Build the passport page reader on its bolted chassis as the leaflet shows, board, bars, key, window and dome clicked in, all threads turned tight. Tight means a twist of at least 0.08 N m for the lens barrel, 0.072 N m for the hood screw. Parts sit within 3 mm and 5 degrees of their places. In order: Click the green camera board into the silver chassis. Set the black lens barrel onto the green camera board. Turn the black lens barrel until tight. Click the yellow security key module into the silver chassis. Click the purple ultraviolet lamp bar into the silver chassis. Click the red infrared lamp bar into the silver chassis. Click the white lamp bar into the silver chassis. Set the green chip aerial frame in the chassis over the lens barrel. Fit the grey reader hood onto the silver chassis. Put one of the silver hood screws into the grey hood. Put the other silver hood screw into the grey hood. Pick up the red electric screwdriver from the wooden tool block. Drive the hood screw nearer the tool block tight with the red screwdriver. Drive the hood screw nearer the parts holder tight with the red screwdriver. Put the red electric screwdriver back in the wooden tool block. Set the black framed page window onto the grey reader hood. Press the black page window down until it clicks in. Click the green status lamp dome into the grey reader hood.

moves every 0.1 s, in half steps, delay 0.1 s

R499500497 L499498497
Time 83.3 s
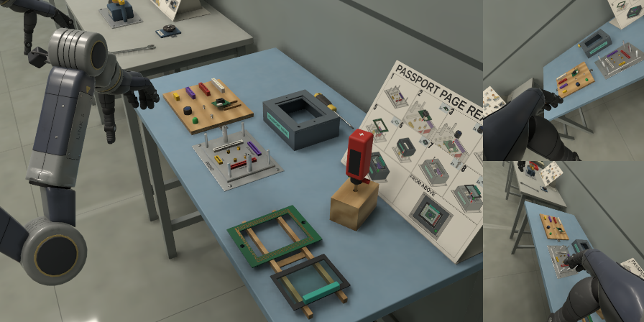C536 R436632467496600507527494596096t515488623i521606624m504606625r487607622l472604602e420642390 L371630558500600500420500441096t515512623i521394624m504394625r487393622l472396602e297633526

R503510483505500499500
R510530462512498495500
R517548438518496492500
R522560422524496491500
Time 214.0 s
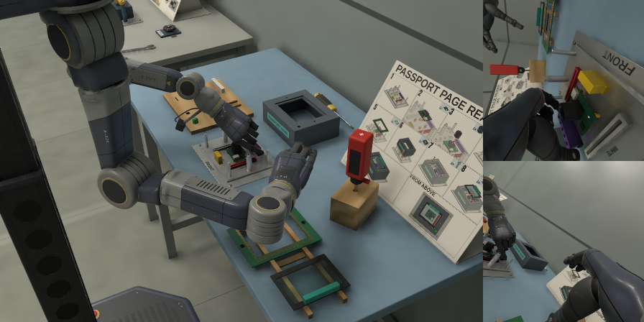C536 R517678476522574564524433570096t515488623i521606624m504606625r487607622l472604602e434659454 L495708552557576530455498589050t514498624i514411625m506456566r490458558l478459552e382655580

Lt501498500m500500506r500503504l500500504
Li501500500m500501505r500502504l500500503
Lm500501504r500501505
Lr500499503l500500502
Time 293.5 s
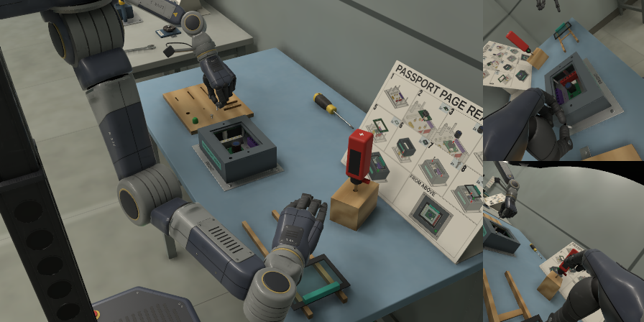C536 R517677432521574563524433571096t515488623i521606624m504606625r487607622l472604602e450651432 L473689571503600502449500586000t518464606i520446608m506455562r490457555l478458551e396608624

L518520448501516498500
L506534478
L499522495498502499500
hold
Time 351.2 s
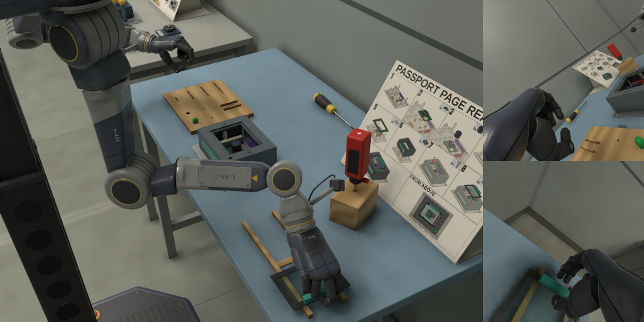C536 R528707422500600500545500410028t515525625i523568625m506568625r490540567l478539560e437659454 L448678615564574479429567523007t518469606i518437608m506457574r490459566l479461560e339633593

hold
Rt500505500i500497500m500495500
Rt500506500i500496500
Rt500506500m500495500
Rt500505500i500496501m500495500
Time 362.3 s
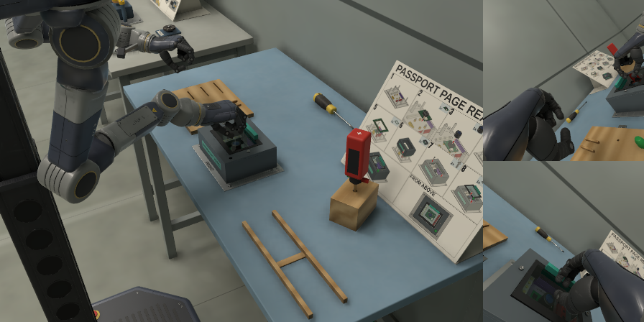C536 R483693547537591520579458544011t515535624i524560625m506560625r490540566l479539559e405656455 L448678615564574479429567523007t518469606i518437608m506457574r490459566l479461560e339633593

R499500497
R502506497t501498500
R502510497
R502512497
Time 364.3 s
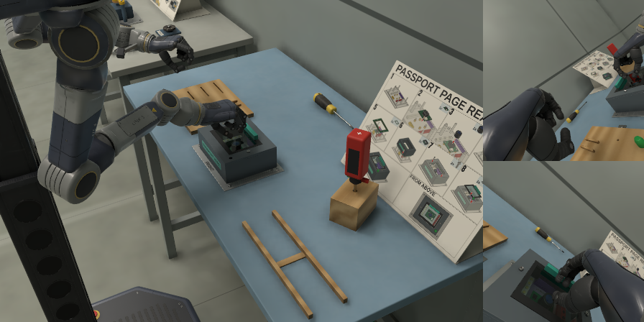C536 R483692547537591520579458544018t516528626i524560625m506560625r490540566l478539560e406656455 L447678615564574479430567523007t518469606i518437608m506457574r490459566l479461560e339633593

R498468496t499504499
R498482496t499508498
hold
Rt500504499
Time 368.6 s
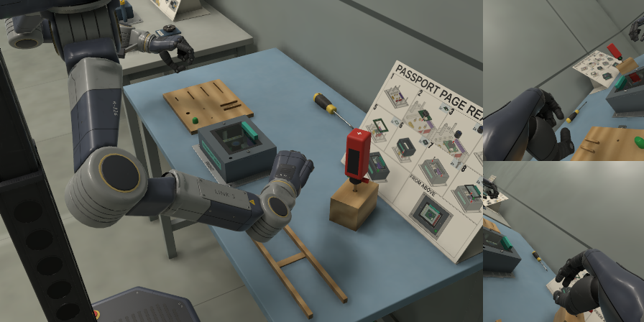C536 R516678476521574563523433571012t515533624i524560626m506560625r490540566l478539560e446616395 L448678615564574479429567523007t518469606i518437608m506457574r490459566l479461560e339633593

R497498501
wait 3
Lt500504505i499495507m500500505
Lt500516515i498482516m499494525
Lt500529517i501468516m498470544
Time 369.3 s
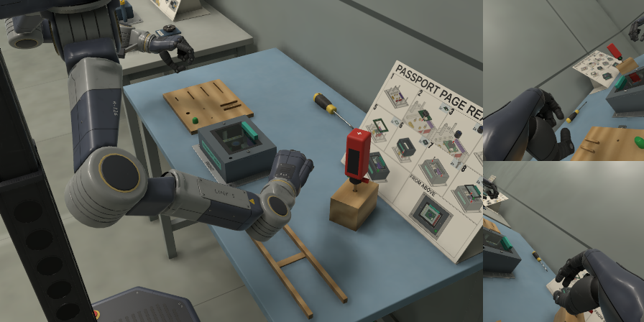C536 R516678476521574563523433571012t515533624i524560626m506560625r490540566l478539560e446616395 L448678615564574479429567523011t518471610i517433613m506457578r490459566l479461560e339633593

Lt499533511i506468508m499446542
Lt499526503i505481501m501451523
Lt498514499i505491498m502470504
Lt498506499m502485500
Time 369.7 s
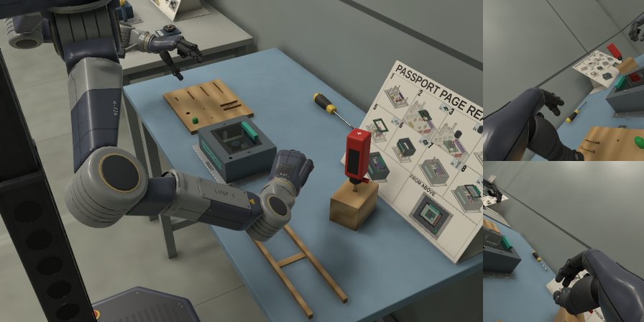C536 R516678476521574563523433571012t515533624i524560626m506560625r490540566l478539560e446616395 L448678615564574479429567523093t517509624i521397625m505404626r490459566l479461560e339633593

hold
Lm500496500
hold
Lt500501500
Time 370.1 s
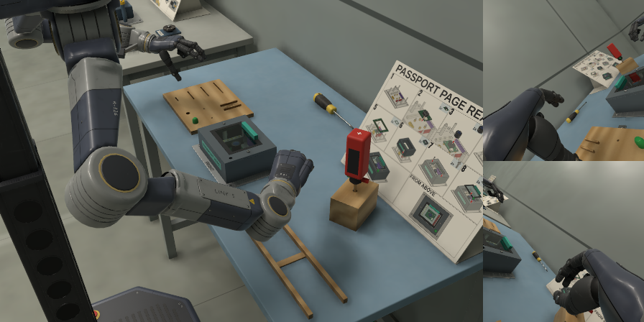C536 R516678476521574563523433571012t515533624i524560626m506560625r490540566l478539560e446616395 L448678615564574479429567523096t515512623i524395624m506394625r490459566l479461560e339633593

Lt500494501i500504501m500503500
L500504488504510509500t500483501i500515501m500511500
L504510477508522518500t500484501i500515501m500512500
L508516466513532526500t500487500i500512500m500512500
L508520458517538531500t500486500i500511500m500512500
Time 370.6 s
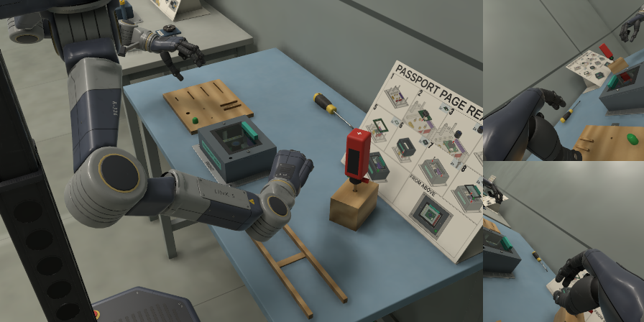C536 R516678476521574563523433571012t515533624i524560626m506560625r490540566l478539560e446616395 L448679612554581475427559534074t515496624i523410625m506405625r490459566l479461560e342627602

L508522454522542534500t500486500i500512500m500512500
L509522452525542533500t500487500i500512500m500512500
L508522449527542529500t500491500i500511500m500512500
L508522449529542526500t500498500i500505500m500511500
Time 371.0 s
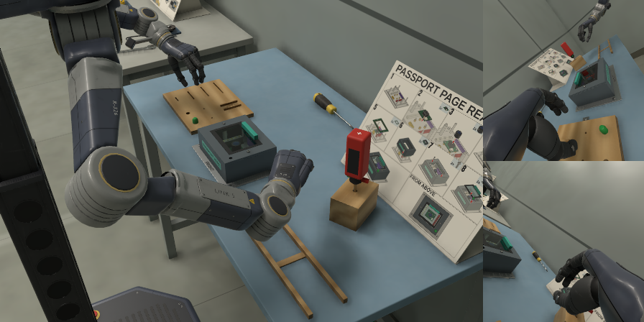C536 R516678477521574563523433571012t515533624i524560626m506560625r490540566l478539560e446616395 L449685602524594478431533564043t515480624i523424626m506420625r490459566l479461560e355614618

L508526449530542524500t500498500i500504500m500505500
L507536448531542522500t500501500i500501500m500500499
L504546461524530514500t500495499i500504499m500501499r500500499l500499499e578488517
L501550478515516506500t499500500i500501500m500500501r500500501e546514501
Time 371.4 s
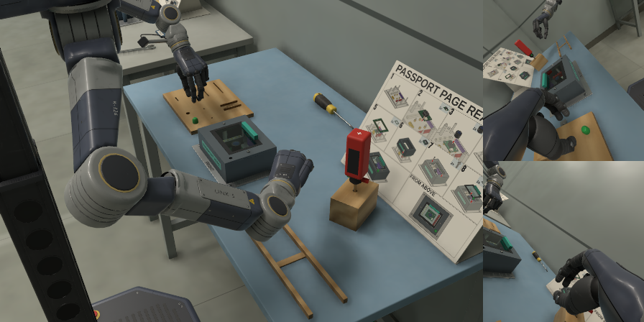C536 R516678476521574563523433571012t515533624i524560626m506560625r490540566l478539560e446616395 L451693592502600496451505587035t515478624i523429625m506427625r490459566l479461560e374606626

L498534492505508503500t500496499i500502499m500502500r500501500l500500499
L497512498t500501500i500499500m500501500r500500501l500500501
Lm500502500
hold
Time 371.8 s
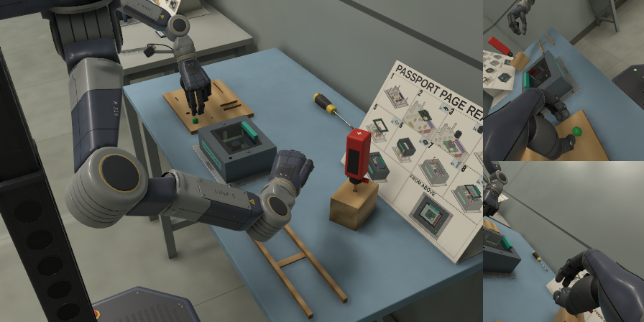C536 R516677476521574563523433571012t515533624i524560626m506560625r490540566l478539560e446616394 L451699590500600499456500590031t515476624i523431625m506429625r490460566l479461560e377608625

hold
hold
L498500499
L498500499
L498500499
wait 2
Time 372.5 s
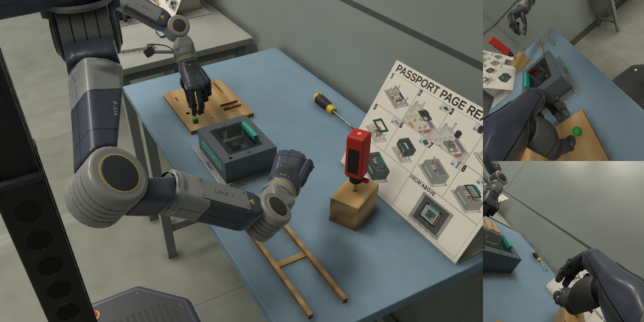C536 R516678476521574563523433571012t515533624i524560626m506560625r490540566l478539560e446616394 L451699590500600499456501590032t515477624i523430625m506430625r490459566l479461560e377609625

L498518499
L497538501
L498542499
L498534499
L498520499
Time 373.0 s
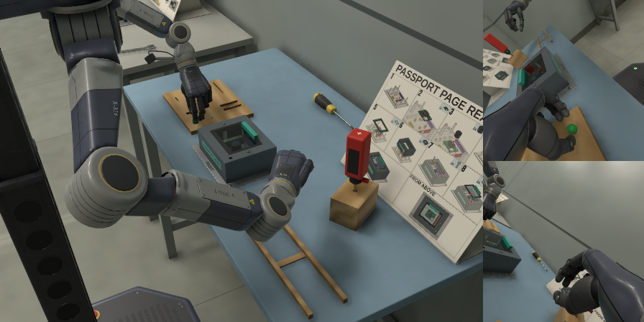C536 R516678476521574563523433571012t515533624i524560626m506560625r490540566l478539560e446616395 L451706590500600499456501590032t515477624i523430625m506430625r490459566l479461560e379614623

hold
hold
hold
Lt500496500i500504500m500505500
hold
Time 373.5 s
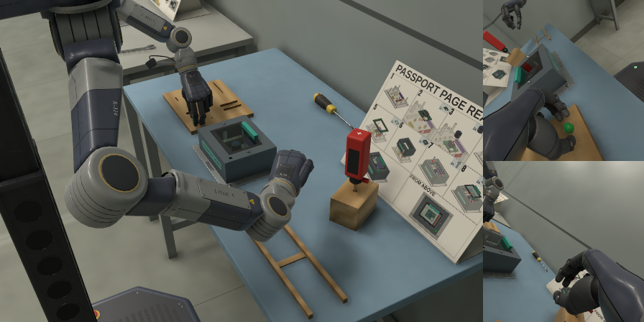C536 R516678476521574563523433571012t515533624i524560626m506560625r490540566l478539560e446616394 L451708590500600499456501590031t515477624i523430625m506430625r490459566l479461560e379615623

Li500504500m500505500
Lt500497500i500504500m500505500
Li500504500m500505500
Lt500497500i500504500m500505500
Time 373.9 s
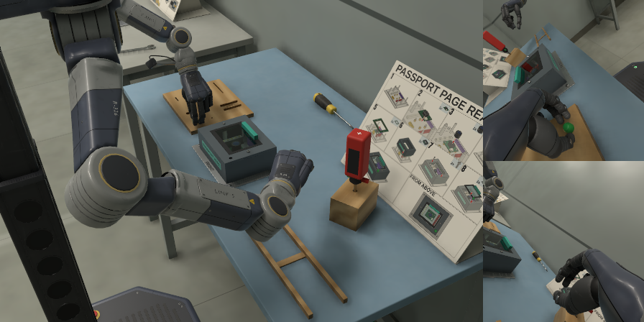C536 R516678476521574563523433571012t515533624i524560626m506560625r490540566l478539560e446616395 L451708590500600499456501590020t515472624i523436625m506437625r490459566l479461560e379614623

Lt500497500i500504500m500505500
Lt500497500i500504500m500505500
Lt500496500i500504500m500505500
Lt500501500i500504500m500500499
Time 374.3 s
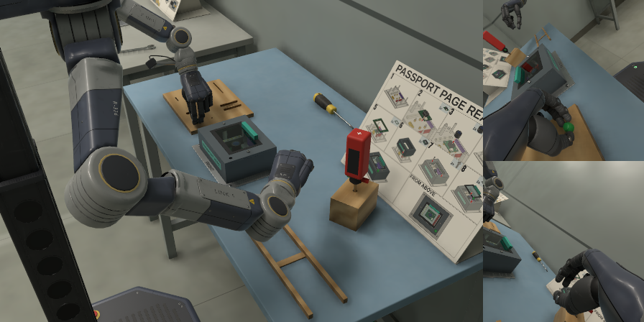C536 R516678476521574563523433571012t515533624i524560626m506560625r490540566l478539560e446616394 L451708590500600499456501590013t515470624i524441625m506443626r490459566l479461560e379614623

Lt500499500i500501500m500502499
Lt500491498i499502499m500505498r500500499l500500499
Lt501485496i499504498m500508497r500500497l500500497
Lt501485496i499505498l501500497
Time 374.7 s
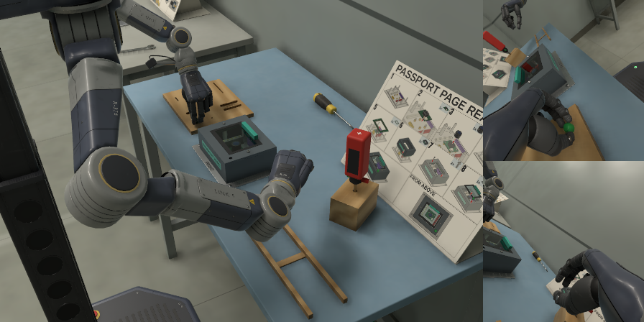C536 R516678476521574563523433571012t515533624i524560626m506560625r490540566l478539560e446616395 L451708590500600499456501590011t515469624i523442625m506444626r490459566l479461559e379614623

L498494499i499507498m499508497r500500497
L497484498t501486496r500500497l501499498
L498462496l500500498
L502432492r500500497l500500498
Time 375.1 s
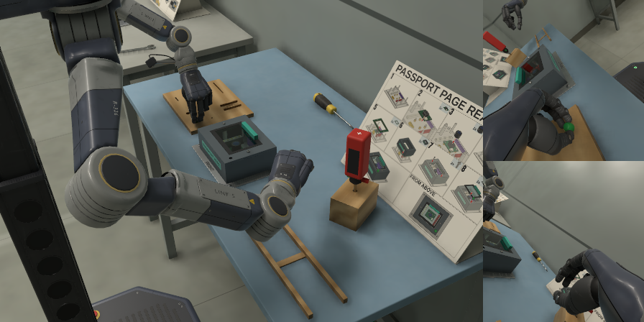C536 R516678476521574563523433571012t515533624i524560626m506560625r490540566l478539560e446616394 L451705590500600499456501590010t515468624i524442625m506444626r490460562l479460556e378612624

L511418474r500500497l500500498
L523424444
L535444419r500499497l500499498e548468509
L541468406l500499498
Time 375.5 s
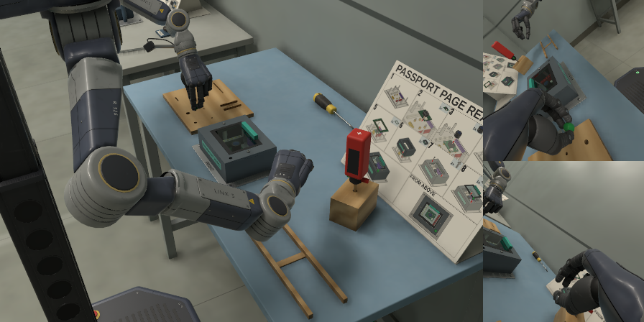C536 R516677476521574563523433571012t515533624i524560626m506560625r490540566l478539560e446616394 L455689582500600500456500590010t515468624i524442625m506445626r491460559l479460554e383601628

L543484398r499499498
L543488398r499499499l500499499
L543488398t501485495l500499499
L543488398t501483494i499508497m500508496r500499499e601488469
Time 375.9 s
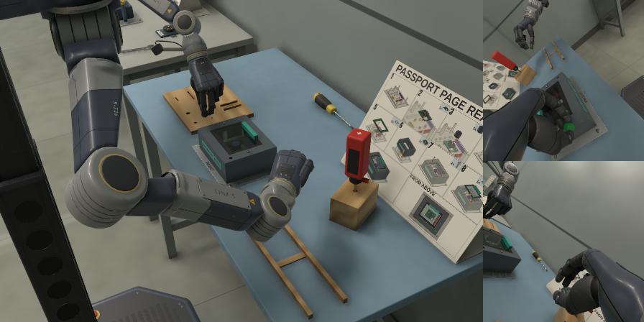C536 R517678476521574563523433571012t515533624i524560626m506560625r490540566l478539560e446616394 L465686560499600500456500590010t515468624i524442625m506445626r490458557l478458552e405597625

L541488397t501481493m500509495r500499499
L543488398t501480493i498509496m499510495
L542490400
L542494400
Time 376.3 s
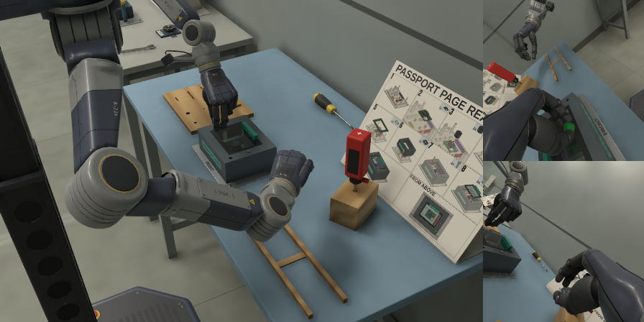C536 R516678476521574563523433571012t515533624i524560626m506560625r490540566l478539560e446616394 L475684537499600500456500590009t515468624i524443625m506444626r490457556l478458551e427593614

L533510420
L517534454
L503538483
L498520496
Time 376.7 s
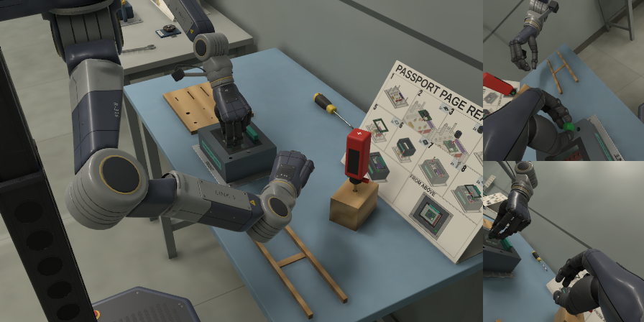C536 R517678476521574564523433570012t515533624i524560626m506560625r490540566l478539560e446616394 L481688523499600500456500590009t515468624i524443625m505445626r490457556l478458551e438596604

Lt501484495i499508498m500508496r500499500
L497498501498500499500t501487496i499506498m501507497
L497498501
Lm500507497
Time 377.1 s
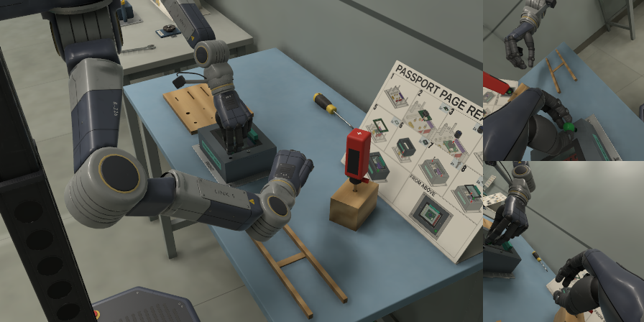C536 R516678476521574563523433571012t515533624i524560626m506560625r490540566l478539560e446616394 L481689523500600499456501590010t515468624i524443625m506444626r490457556l478458551e438597604

hold
hold
hold
L495498501
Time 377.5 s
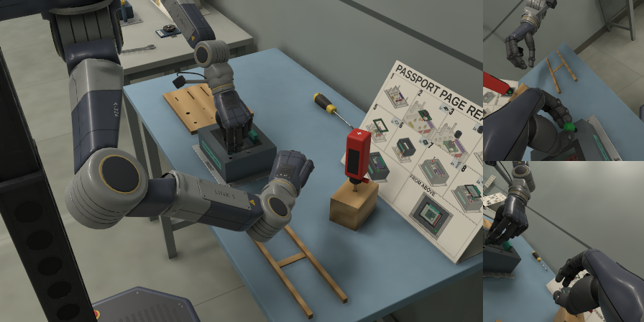C536 R517678476521574564523433570012t515533624i524560626m506560625r490540566l478539560e446616394 L481689523500600499456501590010t516468624i524442625m506444626r490457556l478458551e437597604

hold
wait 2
L497500501
L497504501
L497506501499500497500
